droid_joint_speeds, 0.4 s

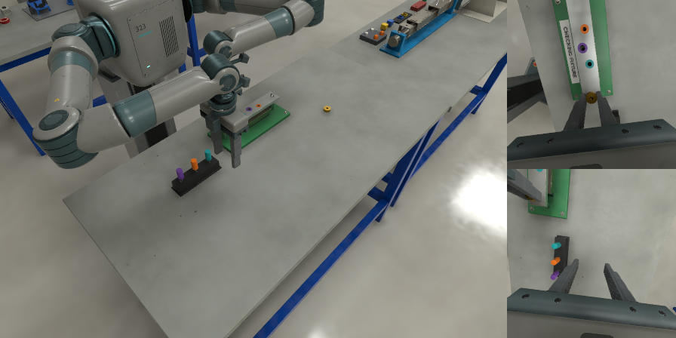R joints 94 38 -82 106 -84 99 -14, 582 -179 168, 0 0 -100, 99 -11 0, 62. L joints 95 15 -92 124 -86 86 13, 418 -10 103, 0 0 -100, 99 -11 0, 25. Torso joints 648. Base. Camera 1040 -630 843, -41 51 -75, 78 63 0

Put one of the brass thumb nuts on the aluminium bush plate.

[0.00, 0.00, 0.00, 0.00, 0.00, 0.00, 0.00, 0.52, -0.03, 0.00, -0.03, 0.00, -0.05, -0.01, 0.00, 0.88, 0.000, 0.000, 0.000, 0.000]
